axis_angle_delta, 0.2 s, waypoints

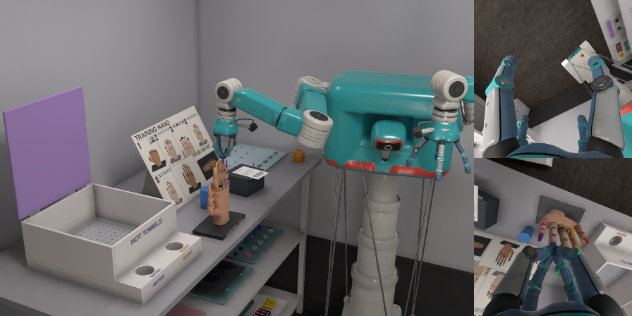R 314 -497 245, 0 -9 -100, 81 -59 6, 0, tips 0 -7 122, 5 0 122, 0 7 124, -6 0 122. L 489 148 348, 0 0 -100, 0 -100 0, 126, tips 0 73 123, 73 0 123, 0 -73 123, -73 0 123. Base. Camera 2011 64 921, -89 -27 -36, -29 96 0

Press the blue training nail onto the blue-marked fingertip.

right position: 0.0 0.0 -0.1; rotation: -0.74 -0.10 0.67 0.4; gripper: 0.0; thumb: 0.0 2.0 -1.4; index: -2.7 0.0 -2.1; middle: -0.1 -3.2 -2.7; ring: 2.9 0.0 -2.6
left position: 0.0 0.0 0.0; rotation: 0.22 -0.98 -0.01 0.1
